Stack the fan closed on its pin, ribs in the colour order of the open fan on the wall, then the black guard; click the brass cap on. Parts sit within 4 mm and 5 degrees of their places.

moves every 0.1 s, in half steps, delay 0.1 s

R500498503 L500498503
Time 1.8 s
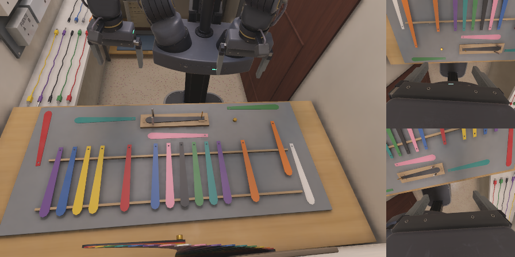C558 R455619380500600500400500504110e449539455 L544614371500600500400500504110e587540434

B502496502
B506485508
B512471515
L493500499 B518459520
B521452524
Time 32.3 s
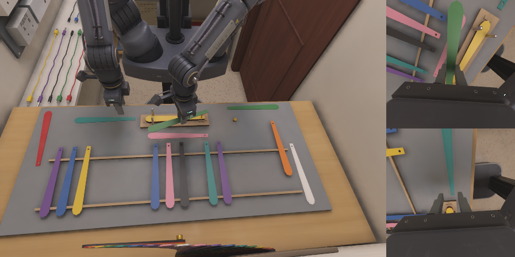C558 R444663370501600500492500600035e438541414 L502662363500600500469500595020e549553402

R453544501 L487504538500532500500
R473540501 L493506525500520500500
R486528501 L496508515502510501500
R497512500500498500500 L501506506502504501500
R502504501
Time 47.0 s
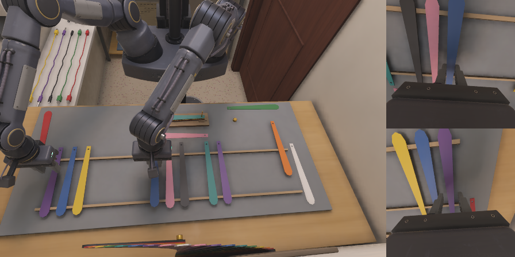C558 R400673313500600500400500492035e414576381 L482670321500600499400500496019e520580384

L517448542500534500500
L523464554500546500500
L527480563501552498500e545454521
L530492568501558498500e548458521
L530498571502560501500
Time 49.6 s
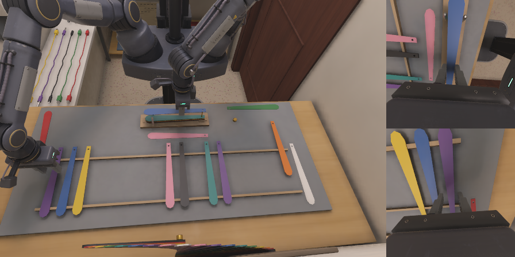C558 R400675313500600500400500492035e414577380 L503665371500600500492500600019e551553403

R502516501 L502508504
R502512501 L502510504
R500506503 L502516501
R500502503 L502524501
L502528501
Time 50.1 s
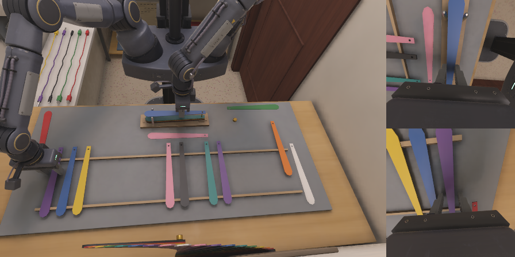C558 R400678313500600500400500492035e413578379 L503669371500600500492500600019e549554400

L502526501
L502518501
L502512504
hold
L502500501
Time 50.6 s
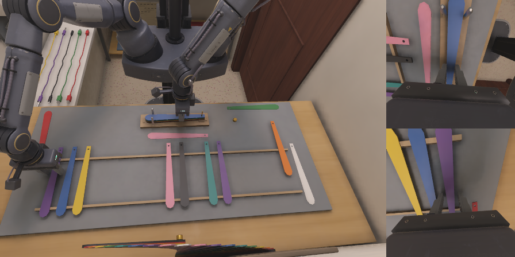C558 R400678313500600500400500492035e413578379 L503674371500600500492500600019e547556398

hold
hold
R503498503500498500479 L502498501500500500516
hold
hold
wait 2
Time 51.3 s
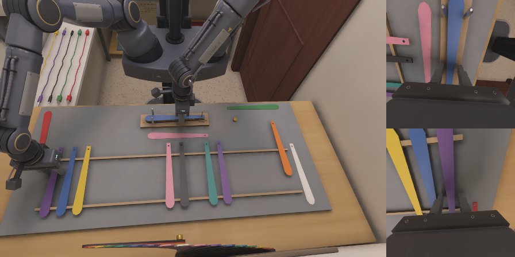C558 R400679313500600500400500491031e413578379 L503674371500600500492500600035e547556398

hold
hold
hold
R502496501498502499493
R502490501498502499504 L503492503
R500480503 L503480503
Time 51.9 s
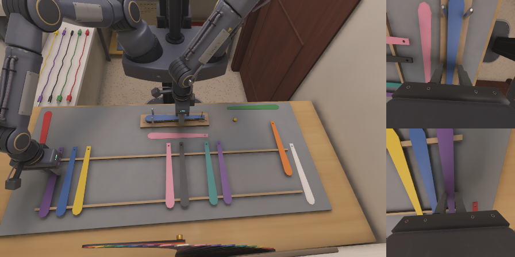C558 R400678313501600500400501492019e413578379 L503673371500600500492500600035e547556398

R506462505 L504464501499498502500
R515450510502504501500 L508452499499496502500
R531442520502514501500 L526452493500490500500
R549442529500522500500 L545462485500482500500
R571454542500530500500 L570478474500472500500
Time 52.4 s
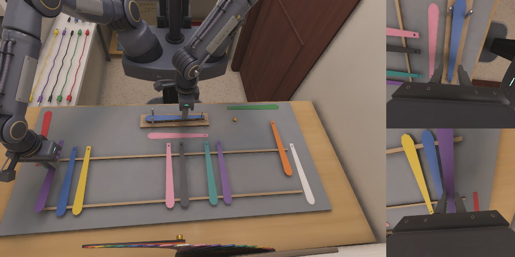C558 R406665317500600500400500501019e417568385 L508663369500600500485500599035e554551405

R589470552500538500500 L592490466500464500500
R601486556500542500500 L607496460500458500500
R607494561500546500500 L615498457500454500500
R608498564500548500500 L618500456500452500500
R608498564501548498500 L618500456500452500500
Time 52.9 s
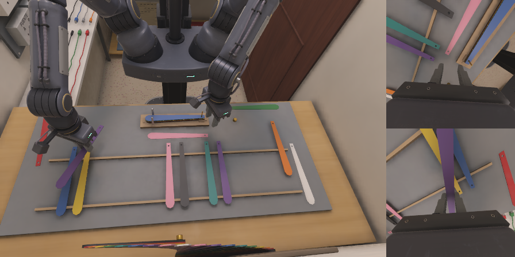C558 R433662332500600499409500541019e430554394 L537661357500600500447500585035e566551409

R606498563501548498500 L618498456500452500500
R608498564500548500500 L619498455500452500500
R606498563500546500500 L618500456498452499500
R606498563501548498500 L617500453498452499500
R605500561501548498500 L613498455501454498500
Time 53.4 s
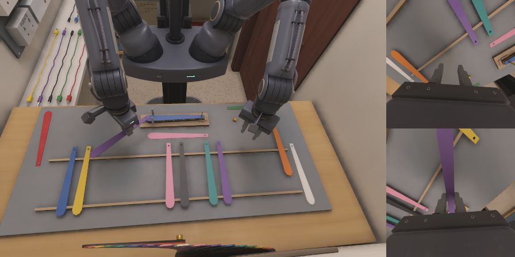C558 R463661348500600500436500577019e447547402 L569661344499600500415499552035e575556407

R606500563500546500500 L616498455501452498500
R606500563500548500500e566492530 L616500455498452499500
R605498561501548498500 L615504457498454499500
R594498555501542498500 L604514461498456499500
R585500551500538500500 L593528465498460499500
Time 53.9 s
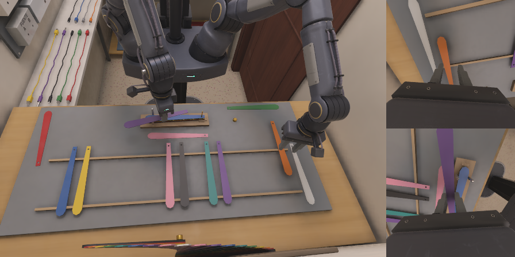C558 R492661364500600500474500597019e465545411 L600663331500600500401500510035e583568399

R565504540498530499500 L574540472500470500500
R544506528498520499500 L549546481500480500500
R525508517501512498500 L528538487498486499500
R508506506501506498500 L509522495
R500504503 L500508500
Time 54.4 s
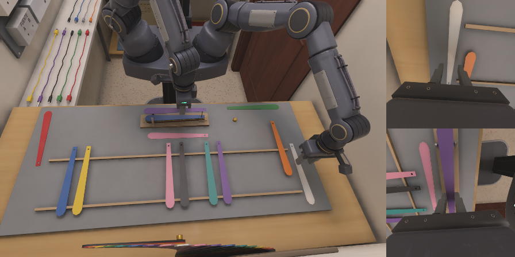C558 R503663371500600500492500600019e474546415 L613673326499600500400499492035e587582392

R497500503
hold
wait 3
R497500500 L496496502
R494500501 L494496501
L494496501
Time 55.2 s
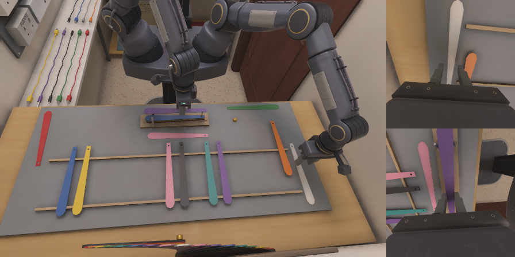C558 R503664371500600500492500600019e474546415 L613673326500600500400500492035e587581392

hold
hold
R499502502
R499504502500498500500
R499506502
R499506502
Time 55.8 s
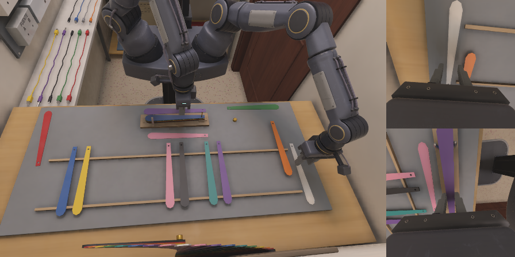C558 R503664371500600500491500600019e474547414 L613673326500600500400500492035e587581392

R499508502
R499510502
R497516500
R497522500
R497526503
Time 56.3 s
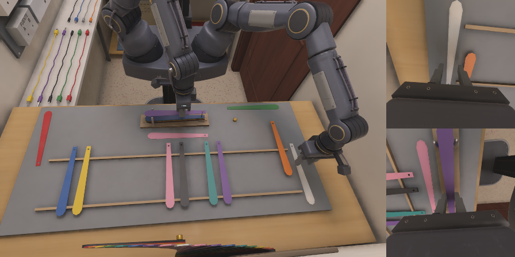C558 R503668371500600500491500600019e476549412 L613673326500600500400500492035e587581392

R497526503
R499518502
R499510502
R499504502
hold
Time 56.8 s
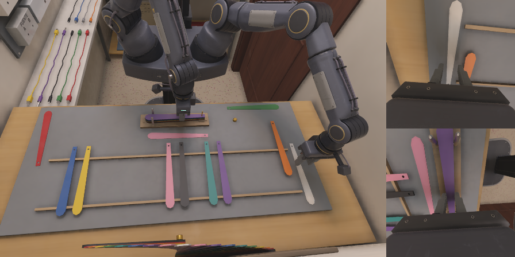C558 R503673371500600500491500600019e478551410 L613673326500600500400500492035e587581392

hold
R496498502500500500515
hold
hold
R499500502
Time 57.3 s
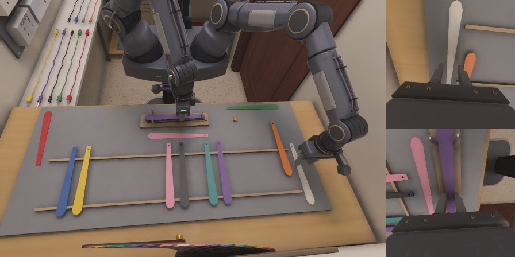C558 R503673371500600500491500600034e478551409 L613673326500600500400500492035e587581392

hold
hold
R499496502
R499490502
R499482502
R497468500
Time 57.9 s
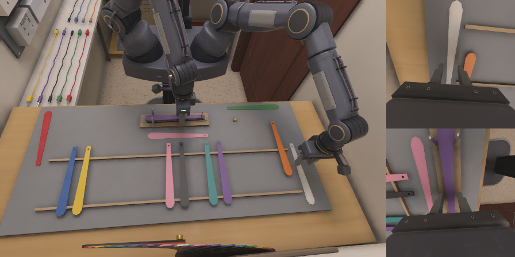C558 R503672371500600500491500600034e478550410 L613673326500600500400500492035e587581392

R499456494
R504456480
R506466464500502500500
R507494447500506500500
R511520439500506500500
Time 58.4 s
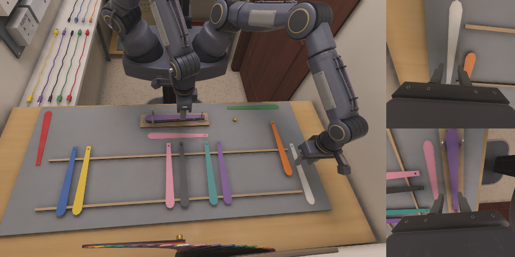C558 R504663365500600500492500600034e476549410 L613673326500600500400500492035e587581392

R511538445500504500500
R507544462
R501534483
R498522496
R499510502498502499500
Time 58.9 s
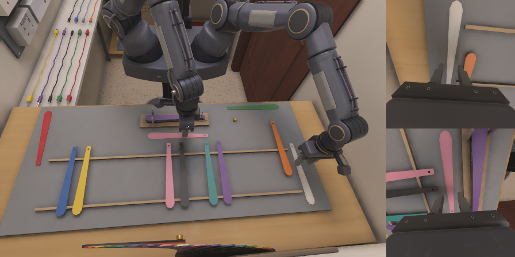C558 R506672354500600500494500600034e481557401 L613673326500600500400500492035e587581392

hold
hold
hold
R497504500
R496512502
R497522503
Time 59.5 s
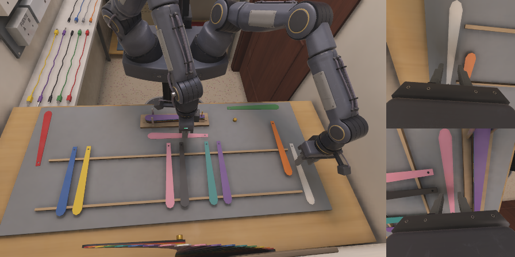C558 R506675354500600500495500600034e481558401 L613673326500600500400500492035e587581392

R499526502
R499522502
R497516503
R497510503
R499506502
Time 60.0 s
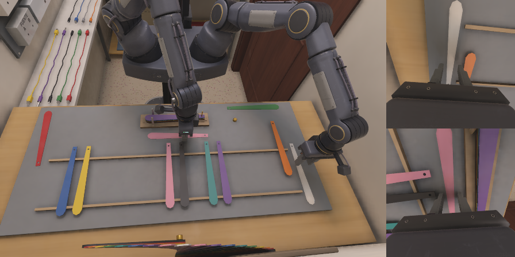C558 R506680354500600500495500600034e483561398 L613673326500600500400500492035e587581392

hold
hold
R499500502500500500480
hold
hold
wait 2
